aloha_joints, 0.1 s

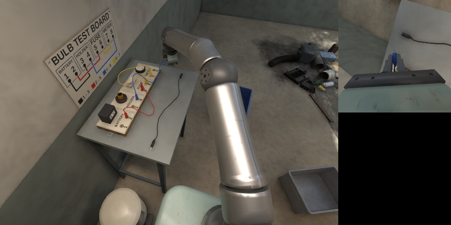R joints -22 62 25 48 -39 53 -66, 728 390 927, 41 7 -91, -82 -40 -40, 11. Torso joints 503. Camera 1 172 1504, 55 18 -81, 31 -95 0
[-0.390, 1.090, 0.439, 0.835, -0.679, 0.927, -1.151, 0.10, 0.503]

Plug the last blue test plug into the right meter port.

[-0.385, 1.104, 0.470, 0.803, -0.613, 0.927, -1.070, 0.00, 0.503]
